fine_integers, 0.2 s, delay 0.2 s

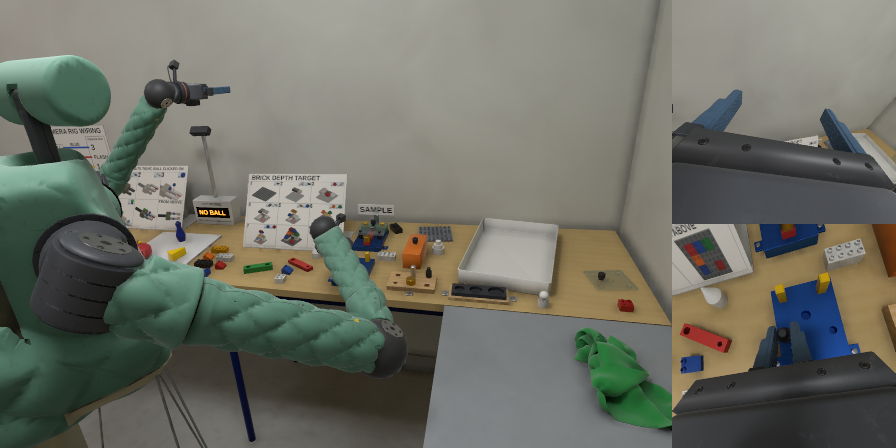R 769 251 72, 47 45 -75, 69 -73 -1, 18. L 548 633 628, 93 37 -7, 37 -93 -2, 110. Base. Camera 133 -950 767, 43 82 -39, 87 -49 -9
76866,25103,7241,-25288,-9993,-9415,1800,54792,63297,62801,-20854,-3841,-19327,11000,0,0,0

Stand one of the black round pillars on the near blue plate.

76842,25113,6167,-25276,-10002,-9432,0,54754,63358,62781,-20859,-3847,-19330,11000,-2,7,0
